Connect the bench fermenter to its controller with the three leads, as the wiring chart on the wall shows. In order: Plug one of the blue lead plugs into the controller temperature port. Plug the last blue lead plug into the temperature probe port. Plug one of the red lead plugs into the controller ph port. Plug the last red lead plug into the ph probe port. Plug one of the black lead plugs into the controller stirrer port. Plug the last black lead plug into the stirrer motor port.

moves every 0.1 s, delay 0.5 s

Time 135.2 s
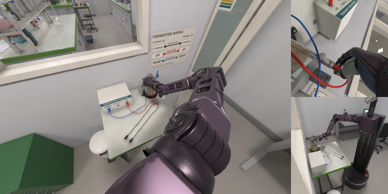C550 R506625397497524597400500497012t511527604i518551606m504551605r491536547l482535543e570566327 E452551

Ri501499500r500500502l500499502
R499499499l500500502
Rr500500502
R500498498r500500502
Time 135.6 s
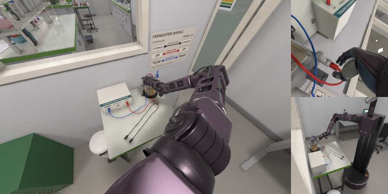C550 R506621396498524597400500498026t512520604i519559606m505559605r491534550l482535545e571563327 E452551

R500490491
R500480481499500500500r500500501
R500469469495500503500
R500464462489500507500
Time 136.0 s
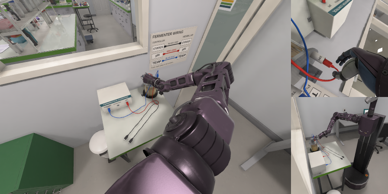C550 R506617396497524597400500497025t513521604i520558606m505558605r491534553l482533549e572560326 E452551

R499473461483501509500
R496489463477503510500t500495500i500505500m500504500
R491510466474504510500
R486525468474505509500
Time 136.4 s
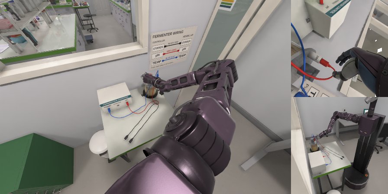C550 R506613392497525597400500497025t513521604i520558606m505558605r491534555l482533550e574556325 E452551

R482534467475506507500
R480536465476506505500
R479537463478506505500
R478536461479506504500
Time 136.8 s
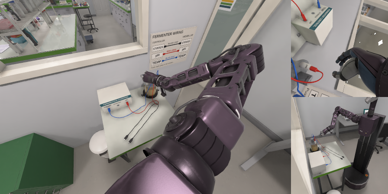C550 R506604377496545589401488501026t513520604i520559606m505559605r491534555l482533550e579541321 E452551

R478535460480506504500
R478533459481506504500
R478531460482506503500
R478531458482506503500
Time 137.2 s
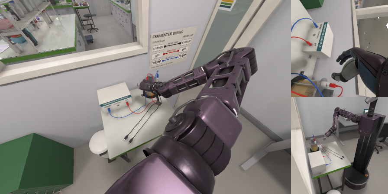C550 R500617363496573568403480515034t513516604i520562606m505562605r491534555l482533550e577547323 E452551

R478530458482506503500
R478529457482507503500e481536500
R478529457482507503500e479536498
R478528458481508504500e480535495
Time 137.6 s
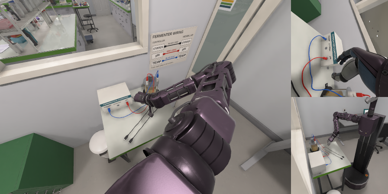C550 R491632346495589545406480529034t513516604i520563606m505562605r491534555l482533550e572561326 E452551

R480529460478509504500
R482528465477509504500
R488521477482508503500
R495512489488505502500
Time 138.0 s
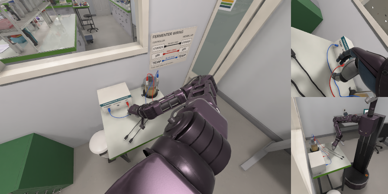C550 R482645328494598520410486542034t513516604i520563606m505562605r491534555l482533550e565577327 E452551

R498505497494503501500
hold
hold
hold
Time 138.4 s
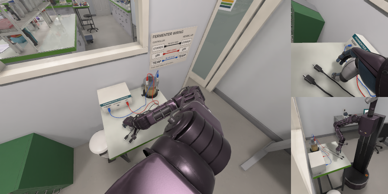C550 R474657311489599492417496556034t513516604i520563606m505562605r491534555l482533550e558591324 E452551

R496511494501498500500t500502500i500497500m500499500
R492523490501497501500t501507499i499495499m500496499r500500499l500500499
R492527490t500502500i500498500m500499500r500500501l500499500
R495522493t500507499i500496499m500496499r500500499l500500499
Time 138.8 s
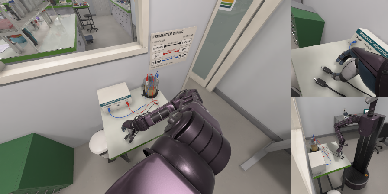C550 R472660308487597481420501560034t513516604i520563606m505562605r491534555l482533550e557593323 E452551

R497516496t499500500i500499500m500499500r500500501l501500500
R498510498t500506499i500496499m500497499r500500499l501500499
R499505499t500500501i500499500m501500500r500500501l500500501
Rt501506499i500497499m500497499r500500499l500500499
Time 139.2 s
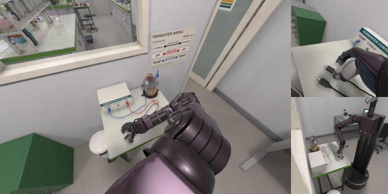C550 R470666306487597482419500558027t513520604i520559605m505560605r491534555l482533550e555597321 E452551

R499500499t500497501i500502501m500500501r500500501l500500501
Rt500502501i500497501m500497501
Rm500497501
Rt500504500i500494500m500496500
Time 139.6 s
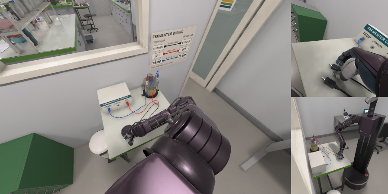C550 R470672304487597482419500558021t513524603i520556605m505558604r492534555l482533549e553601318 E452551

Rt500505500i500494500m500495500
Rt500505500i500494500m500495500
Rt499500500i500499500m500495500
Rt500504498i499496498m500499499
Rt501511497i499494498m500497498r500500498l500500498
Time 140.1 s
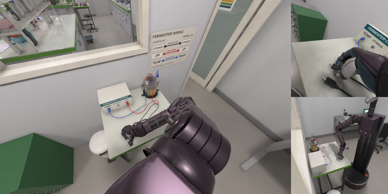C550 R469672304487597482419500558017t513525605i520554606m505555605r492534556l482533550e553602318 E452551

Rt502517494i499492497m500495497
Rt502517494r500500497l501500498
Ri498491497m499493497l501501498
Rt502515495r500500498
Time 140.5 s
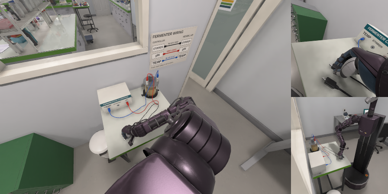C550 R469672304486597482419500558011t513527605i520550606m505551606r492534556l482533550e553602318 E452551

Rr500500498l500500498
Rr500500498l500500498
hold
R500495499r500500498l500500498
